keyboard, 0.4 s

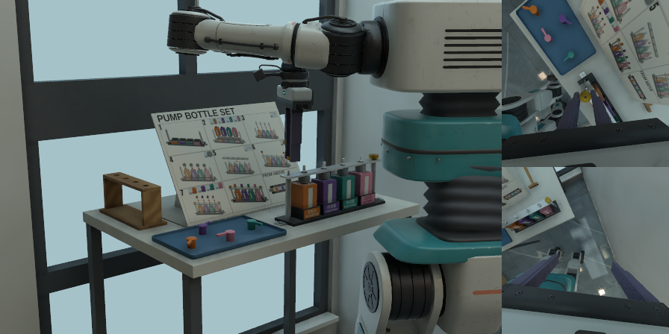R 575 45 1566, 0 100 0, 99 0 12, 128. L 101 294 1528, -1 100 -1, -24 0 97, 27. Base. Camera 465, 0 21 98, 100 0 0

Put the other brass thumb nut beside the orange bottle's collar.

L> d9 f4 w7 q3 x27
